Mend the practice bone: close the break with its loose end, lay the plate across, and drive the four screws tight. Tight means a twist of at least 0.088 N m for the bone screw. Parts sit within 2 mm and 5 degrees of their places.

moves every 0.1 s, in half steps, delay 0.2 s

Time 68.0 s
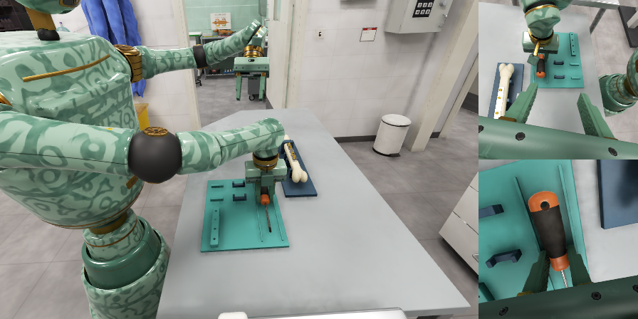C533 R514622382500600500600500504027e462551334 L506561428489575434401500517060e458542509

hold
hold
hold
R497478500
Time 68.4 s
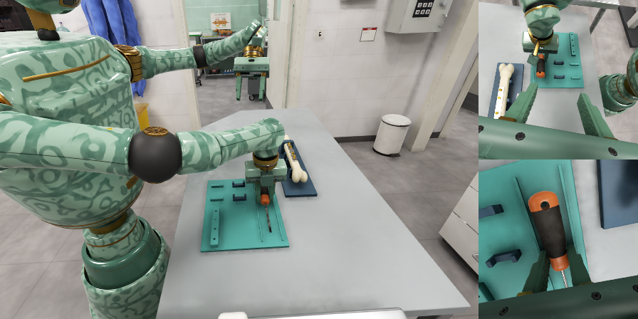C533 R514622382500600500600500504027e462551334 L506561428489575434401500517060e458542509

R499458501
R496442510508502500500
R491438522514504500500
R486440536523506499500
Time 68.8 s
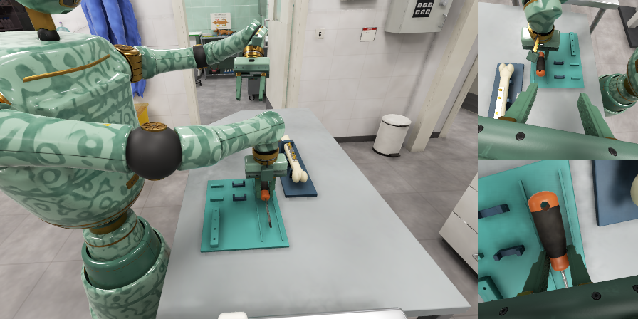C533 R514615383501600502600499504027e463547331 L506561428489575434401500517060e458542509

R482446549531508499500
R482448554535508498500
R480450553535508498500e495522470
R480450553535508500500
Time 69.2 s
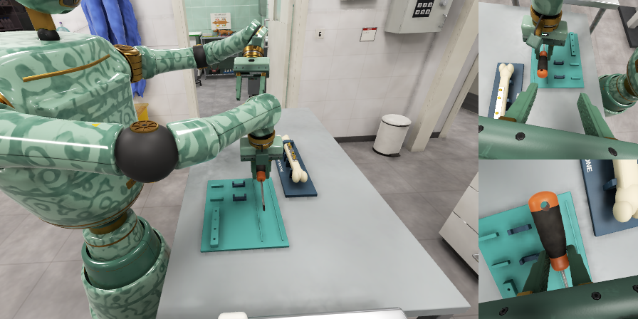C533 R511602392503597522600498498027e463546324 L506561428489575434401500517060e458542509

R480450553535508500500
R480450553535508498500
R480450553535508498500
R480448553535508498500
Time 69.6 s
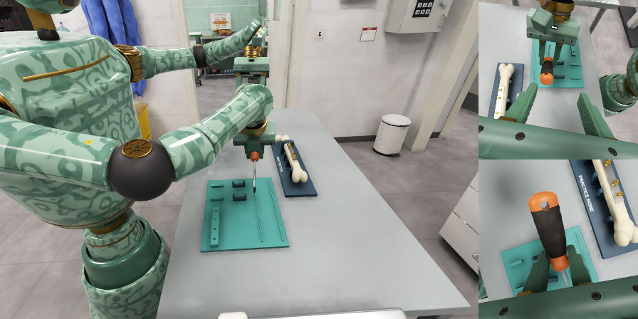C533 R507592404506589546600498491027e461551320 L506561428489575434401500517060e458542509

R482448551534508499500
R484456543531508499500
R487464534525506499500
R493480519
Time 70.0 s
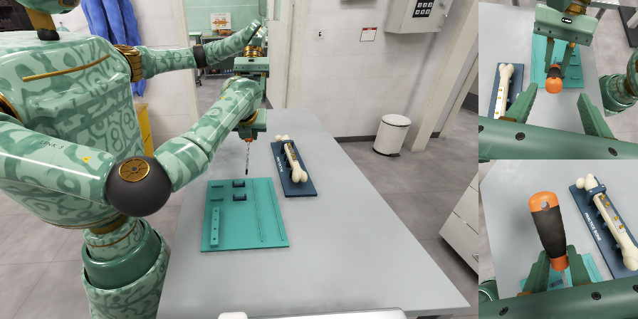C533 R503581414510575566599500485027e459557318 L506561428489575434401500517060e458542509

R497492506
hold
hold
hold
hold
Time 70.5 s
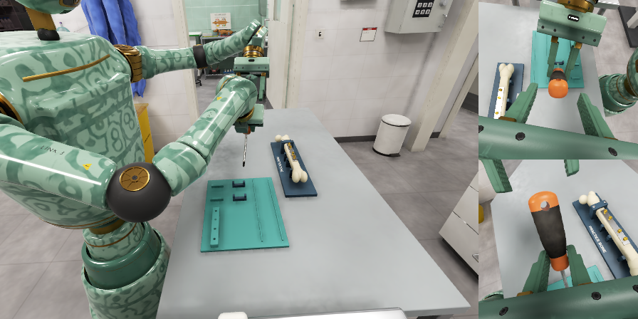C533 R503579417511571570599500484027e459558319 L506561428489575434401500517060e458542509

R497500500
hold
hold
R500500500
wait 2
L495510490
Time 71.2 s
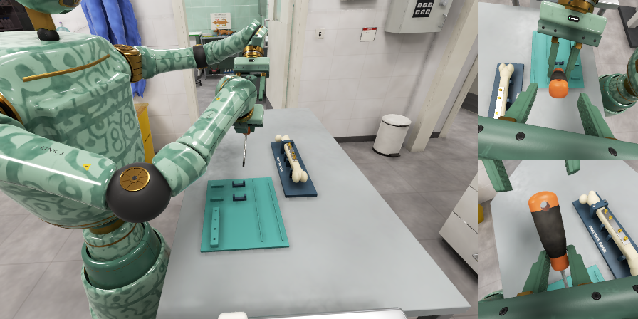C533 R503579417511571570599500484027e459559319 L506561428489575434401500517060e458542509

L494524480499498501500
L493532472
L495532470
L493534469
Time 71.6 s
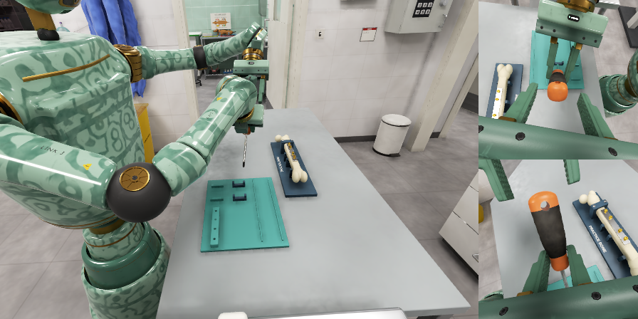C533 R503579417511571570599500484027e459559319 L505565426489574434401499516060e458544508

L493534469
L495532470
L495526476
L497514486
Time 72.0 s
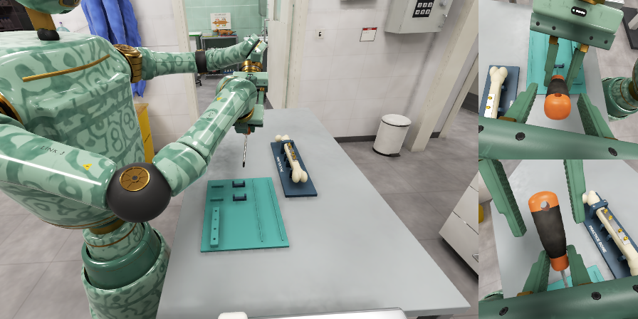C533 R503579417511571570599500484027e459559319 L504572419489574434401499516060e460548506

hold
hold
L499498501500500500460
L499500499500500500460
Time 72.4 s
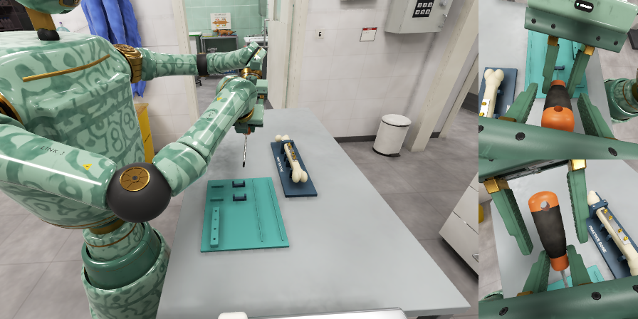C533 R503579417511571570599500484027e459559319 L504575416489574434401500516060e460549505

L499500499500500500460
hold
hold
hold
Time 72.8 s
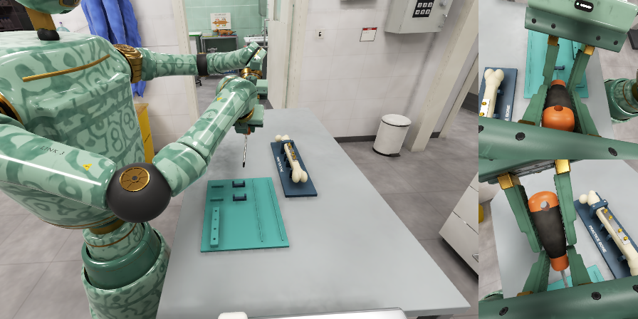C533 R503579417511571570599500484027e459559319 L504575416489574434401499516033e460549505

R497498500501500499523
hold
hold
hold
R500494494
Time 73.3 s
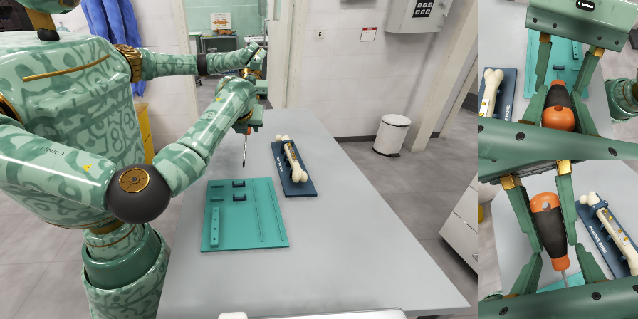C533 R502579417512571570599500484050e459559318 L504575416489574434401499516033e460549505

R498484484
R495472473
R492462462
R492462462
R493468472
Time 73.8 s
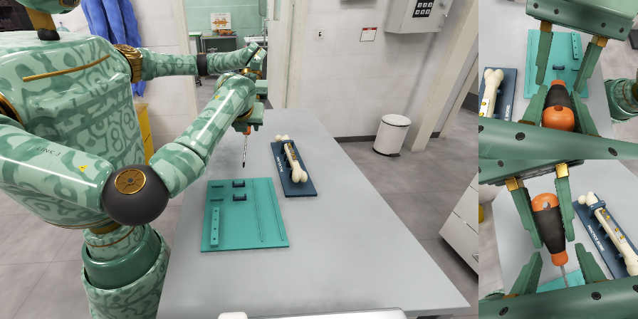C533 R502575413512571570599500484050e459556313 L504575416489574434401499516033e460549505

R495480485 L499498501
R498492493
hold
hold
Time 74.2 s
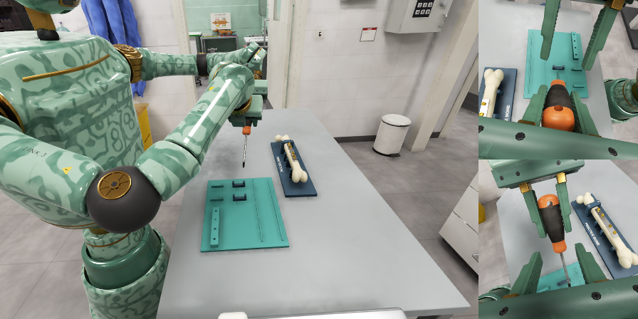C533 R501569407512570570599500484050e458554310 L504575416489574434401499516033e460549505

L507494504504484501500
L519488509511466505500
L529482516517446511500
L539476520523428513500
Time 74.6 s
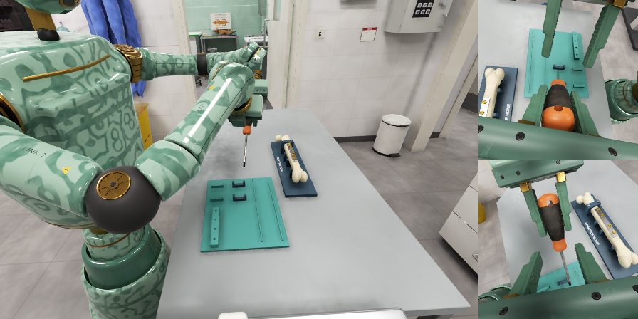C533 R501570407512571570599500484050e458554310 L505575417493576435400498508033e460547506

L542472526527418515500
L542472528527414518500
L542474528525412518500
L542476528522412518500
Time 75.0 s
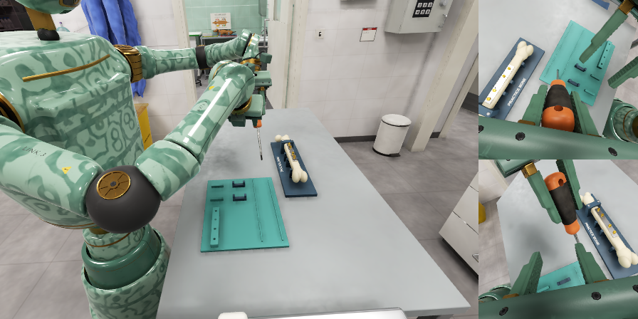C533 R501570407512571570599500484050e458554310 L513570422516587452411491455033e462538504

L541478530520412519500
L541482530515410519500
L539486529509410520500
L539490529505408518500
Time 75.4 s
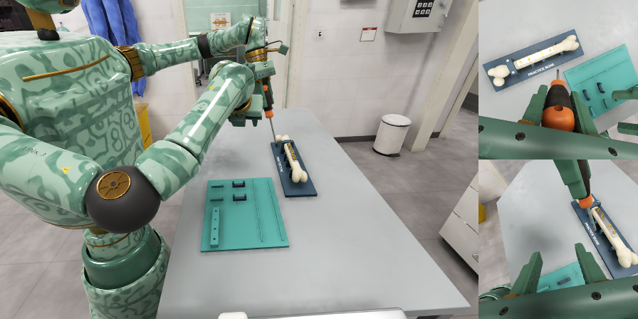C533 R501570407512571570599500484050e458554310 L522565428524595481458493410033e468527496

L540494527501408517500
L542496526498408517500
L540500524493410516500
L540502524492412514500
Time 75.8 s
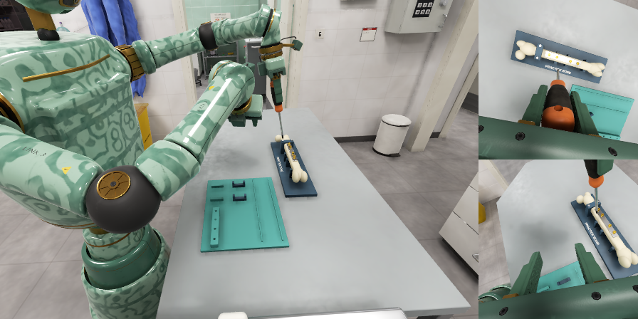C533 R501570407512571570599500484050e458554310 L531564434517599499525494403033e473519486

L535504522493420513500
L530506517496432510500
L520518511497456506500
L509526505499478501500
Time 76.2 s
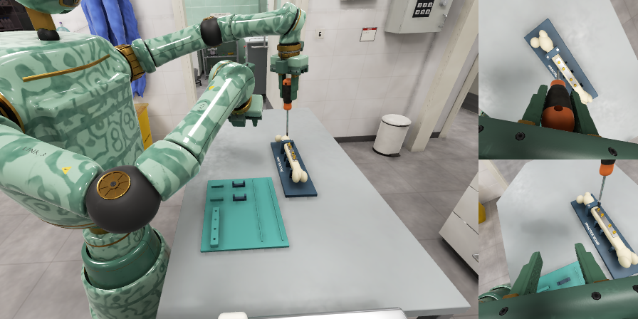C533 R501570407512571570599500484050e458554310 L540565439505600501577496436033e476517478

L501518501500492500500
hold
R499498499
hold
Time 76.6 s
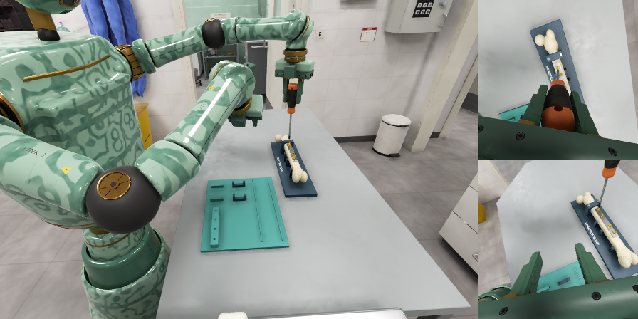C533 R501570407512571570599500484050e458554310 L542569440503600501586498450033e477519476

hold
L499500501
hold
L500502500
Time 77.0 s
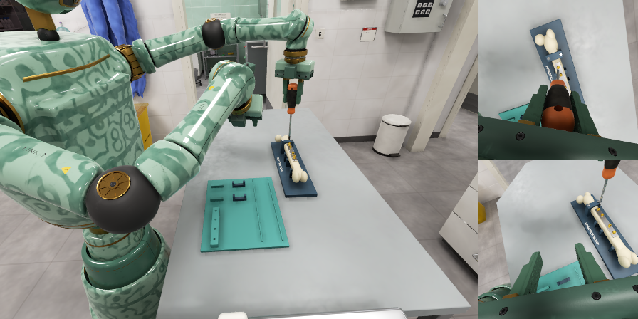C533 R501569407512571570599500484050e458554310 L542569440503600501586498449033e477519477

L500506500
L501508501
L501508501
L500506500
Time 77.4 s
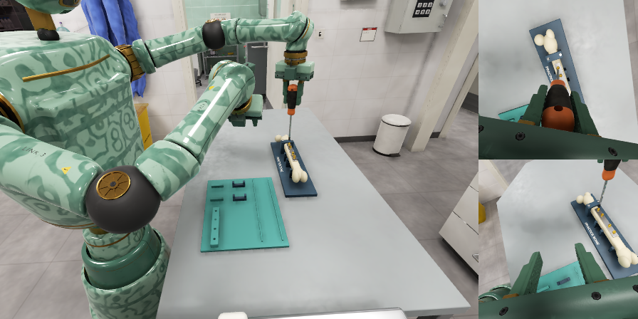C533 R501569407512571570599500484050e458554310 L542570440503600501586498449033e477520477

L499506501
L499508501
L499508501
L499506499
